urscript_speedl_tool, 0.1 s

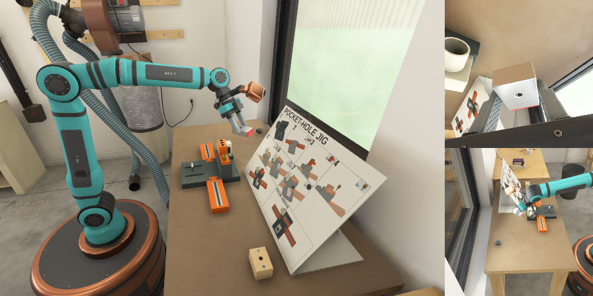R 67 384 825, 42 86 -29, 57 0 82, 50. Camera 512, -2 50 86, 100 4 0

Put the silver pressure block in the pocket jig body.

speedl(in_tool([0.014, -0.188, -0.124, -0.29, -0.01, -0.49]), a=5)
rq_move(163)
